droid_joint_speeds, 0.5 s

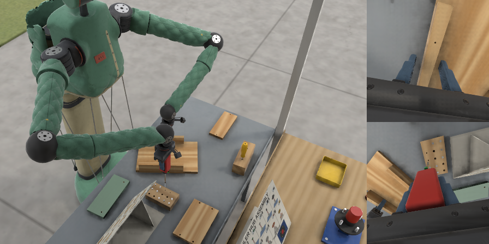R joints 97 55 -114 117 -95 72 62, 678 -274 255, 0 0 -100, -1 -100 0, 42. L joints 75 31 -116 120 60 -69 -54, 511 29 55, 0 0 -100, 48 -88 0, 45. Torso joints 852. Base. Camera 1259 -1173 1612, -34 62 -71, 87 49 2

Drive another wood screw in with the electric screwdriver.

[0.00, 0.00, 0.00, 0.00, 0.00, 0.00, 0.00, 0.71, -0.05, -0.01, -0.02, -0.05, -0.04, 0.03, -0.01, 0.59, 0.000, 0.000, 0.000, 0.000]
